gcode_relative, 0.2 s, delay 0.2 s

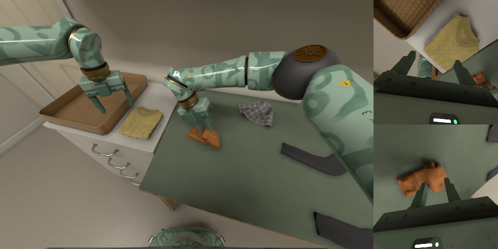R 500 -73 865, -21 -49 -85, -31 -79 53, 39. L 542 258 940, -1 -1 -100, 35 -94 1, 90. Base. Head 0 50. Camera 194 0 1253, 64 0 -77, 0 -100 0

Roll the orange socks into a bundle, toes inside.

T1 G91 G1 X-2.4 Y-5.1 Z6.3 A5.8 B-2.3 C1.7 S43.9
